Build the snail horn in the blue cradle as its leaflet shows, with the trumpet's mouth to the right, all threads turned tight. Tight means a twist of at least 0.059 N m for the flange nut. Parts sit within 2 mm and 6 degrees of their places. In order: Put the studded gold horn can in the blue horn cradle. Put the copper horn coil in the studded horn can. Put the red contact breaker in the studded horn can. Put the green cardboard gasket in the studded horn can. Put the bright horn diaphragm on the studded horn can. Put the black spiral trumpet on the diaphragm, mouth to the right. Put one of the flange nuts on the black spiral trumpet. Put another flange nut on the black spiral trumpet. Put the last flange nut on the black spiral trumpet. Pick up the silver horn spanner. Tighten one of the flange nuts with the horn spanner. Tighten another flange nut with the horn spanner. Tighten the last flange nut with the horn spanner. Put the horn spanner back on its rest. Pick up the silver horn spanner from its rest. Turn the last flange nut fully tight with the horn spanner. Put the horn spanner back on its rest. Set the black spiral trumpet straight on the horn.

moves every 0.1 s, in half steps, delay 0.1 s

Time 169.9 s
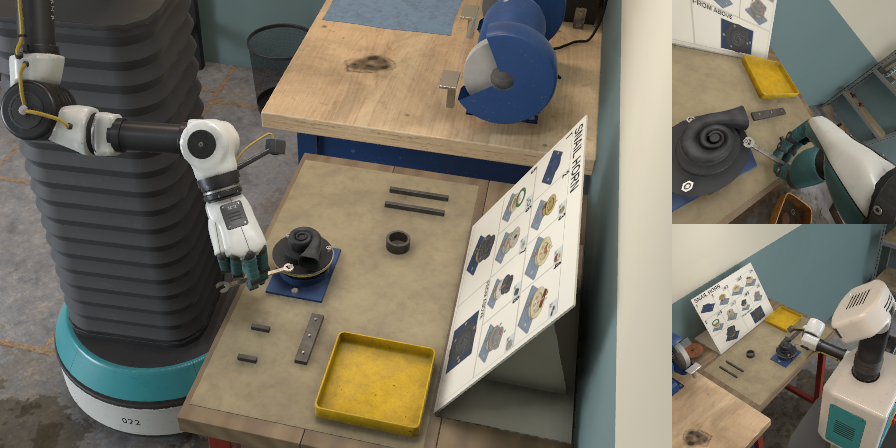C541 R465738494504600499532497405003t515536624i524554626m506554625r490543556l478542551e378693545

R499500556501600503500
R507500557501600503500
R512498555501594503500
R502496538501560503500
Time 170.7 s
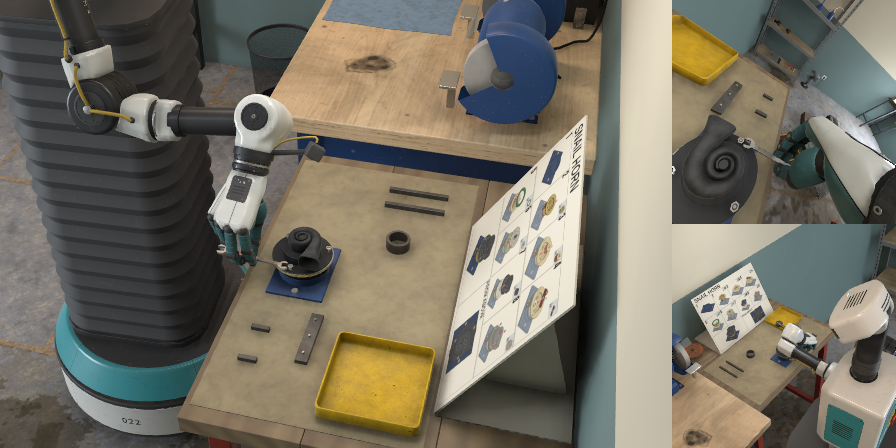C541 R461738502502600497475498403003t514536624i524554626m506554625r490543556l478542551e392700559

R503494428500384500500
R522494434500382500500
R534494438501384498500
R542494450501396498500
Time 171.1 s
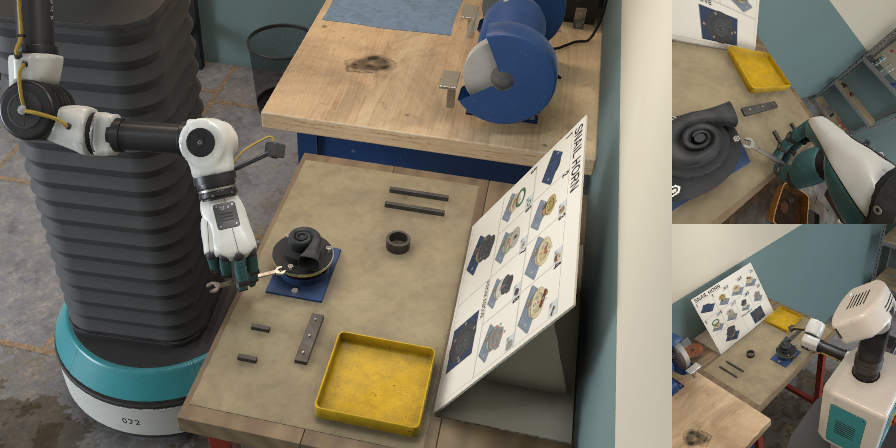C541 R463738491502600499540499408003t514536624i524554626m506554625r490543556l478542551e378693545

R542494459499412497500
R543494468499422497500
R543496474499426497500
R544496483501430498500
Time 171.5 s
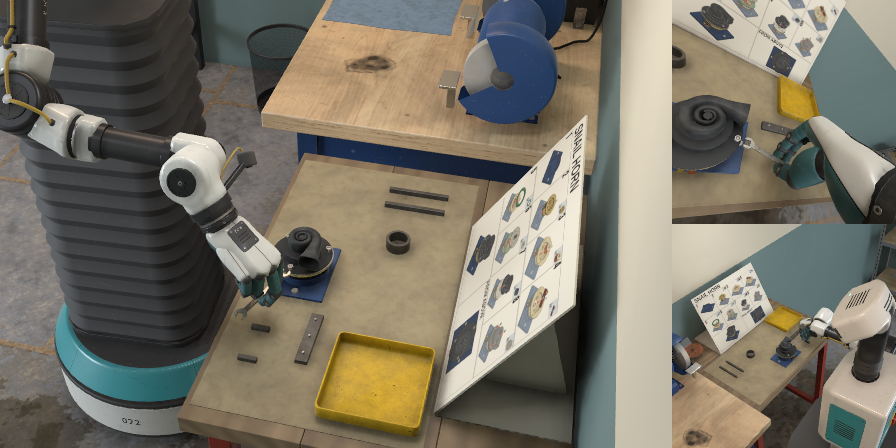C541 R470738483502600501583499445003t514536624i524554626m506554625r490543556l478542551e377684534

R546496488501430498500
R545494495500430500500
R549494502498426499500
R537494511499442497500
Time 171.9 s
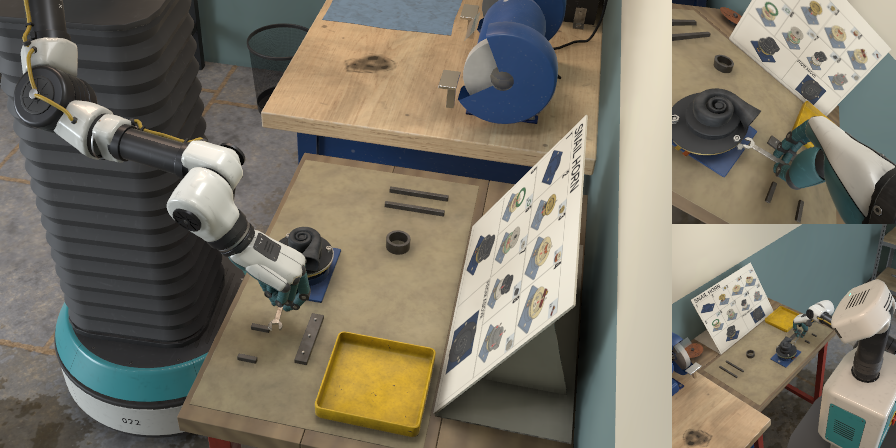C541 R479738480501600503599499487003t514536624i524554626m506554625r490543556l478542551e391680532

R522494511501466498500
hold
hold
hold
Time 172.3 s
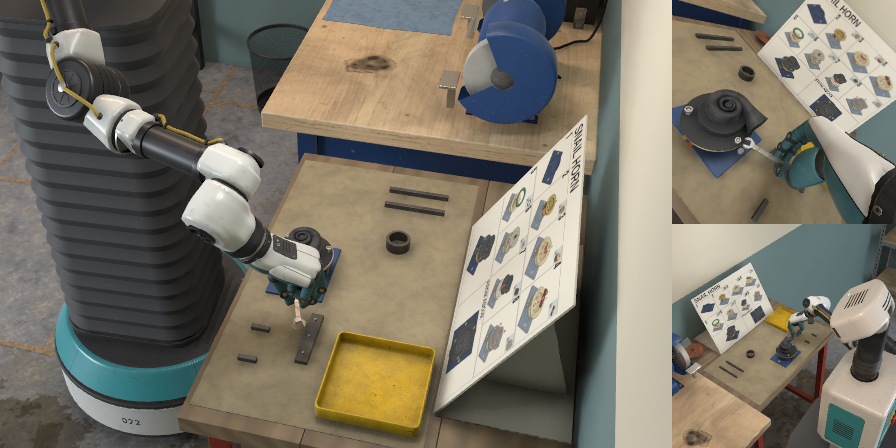C541 R483738481502600503600498508003t514536624i524554626m506554625r490543556l478542551e403676532

hold
R499496504498502499500
R496496505500506500500
R493498506502508501500
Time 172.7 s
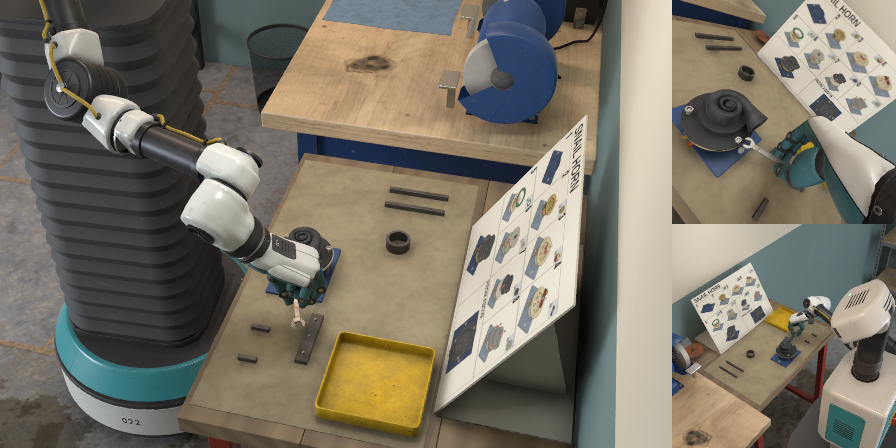C541 R483738481502600503600498507003t514536624i524554626m506554625r490543556l478542551e402677532

R493496508
R494498510
R494496515
R491496516500506500500
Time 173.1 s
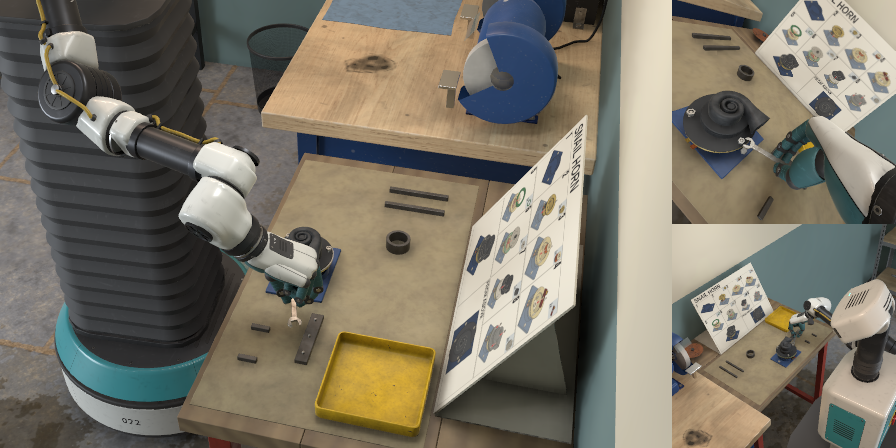C541 R482738483502600504600498504003t514536624i524554626m506554625r490543556l478542551e400678532

R480498513499528502500
R467496508500552500500
R458496507500568500500
R461496512501572498500
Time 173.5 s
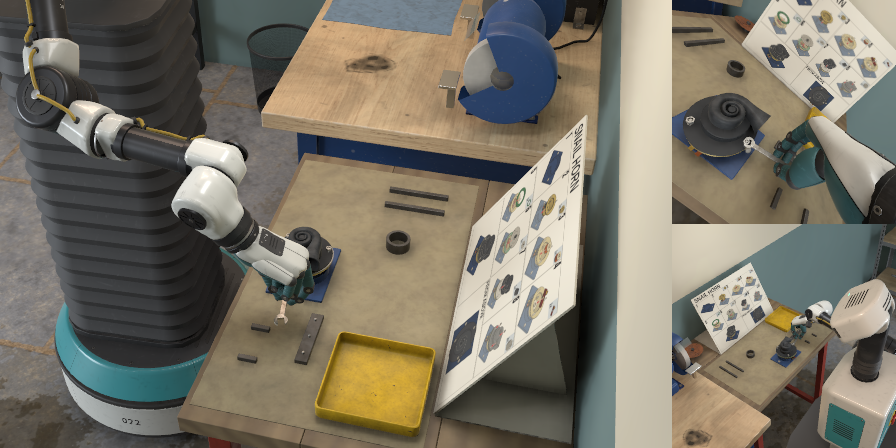C541 R478738484502600503599499483003t514536624i524554626m506554625r490543556l478542551e391680532

R465496518501572498500
R466496521501572498500
R467496528500578500500
R467498534502586501500
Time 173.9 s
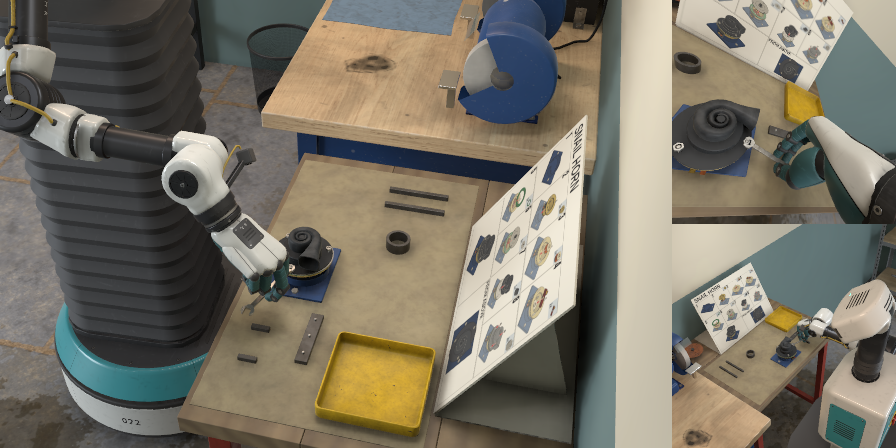C541 R470738487504600502576498435003t514536624i524554626m506554625r490543556l478542551e376686536

R468500541502594501500
R472498547502602501500
R480498555499608502500
R491498561499610502500
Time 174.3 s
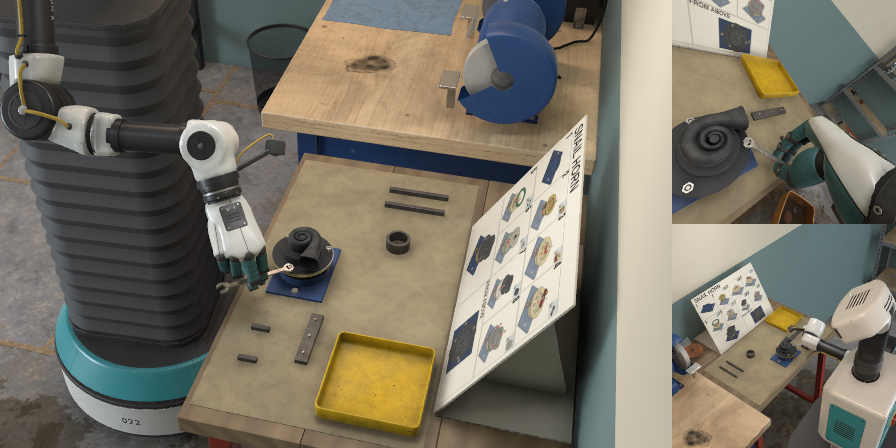C541 R464738495505600499522498402003t514536624i524554626m506554625r490543556l478542551e381696549

R501500563501612503500
R512498561502612501500
R510496549501588503500
R494496530t502511497
